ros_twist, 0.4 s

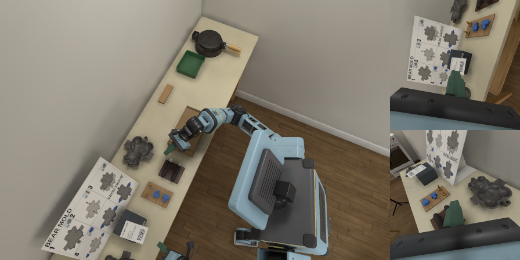R 650 -169 151, 58 59 -56, 71 -70 0, 0. L 579 257 196, 74 -40 -53, -53 13 -84, 0. Base. Camera 482 251 1399, 3 -42 -91, -98 -17 4

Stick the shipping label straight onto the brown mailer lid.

right_twist: {linear: {x: 0.000, y: 0.000, z: 0.000}, angular: {x: 0.00, y: 0.00, z: 0.00}}
right_gripper: {position: 0.000}
left_twist: {linear: {x: 0.070, y: -0.046, z: -0.183}, angular: {x: -0.29, y: -0.20, z: -0.17}}
left_gripper: {position: 0.048}
cmd_vel: {linear: {x: 0.000, y: 0.000}, angular: {z: 0.000}}
